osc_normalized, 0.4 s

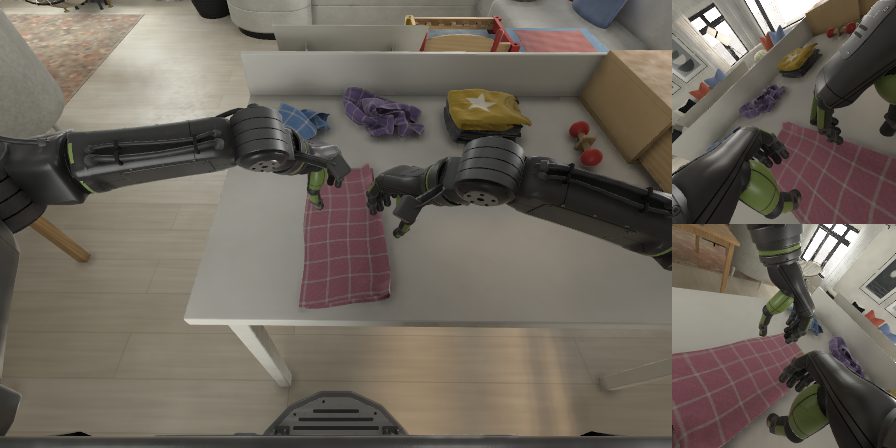R 434 -92 924, -2 8 -100, 83 55 3, 46, tips 15 16 124, 21 77 125, 4 77 125, -13 77 121, -28 79 110. L 494 15 929, -1 -9 -100, -88 47 -3, 45, tips 15 -16 124, 21 -77 125, 4 -77 125, -13 -77 121, -27 -79 109. Base. Head 0 54. Camera 96 -1 1375, 59 0 -81, 0 -100 0

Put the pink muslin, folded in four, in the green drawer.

[0.192, 0.171, -0.150, 0.037, 0.022, -0.248, 0.05, 0.000, 0.000, 0.000, 0.000, 0.000, 0.000, 0.000, 0.000, 0.000, 0.000, 0.000, 0.000, 0.000, 0.000, 0.000, -0.185, 0.144, -0.177, -0.045, 0.012, 0.242, 0.05, 0.000, 0.000, 0.000, 0.000, 0.000, 0.000, 0.000, 0.000, 0.000, 0.000, 0.000, 0.000, 0.000, 0.000, 0.000, 0.000, 0.000, 0.000, 0.000, 0.000]
